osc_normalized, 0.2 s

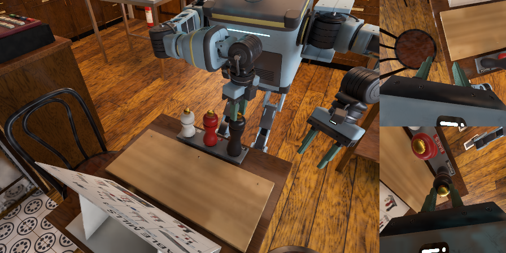R 446 100 959, 0 0 -100, -96 27 0, 31. L 503 337 946, 43 -21 -88, -43 -90 0, 50. Base. Camera 1007 301 1430, -61 -43 -66, -54 84 -5

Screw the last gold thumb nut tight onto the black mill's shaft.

[0.000, 0.000, 0.000, 0.000, -0.001, 0.004, 0.81, 0.000, 0.000, 0.000, 0.000, 0.000, 0.000, 0.09, 0.000, 0.000, 0.000]
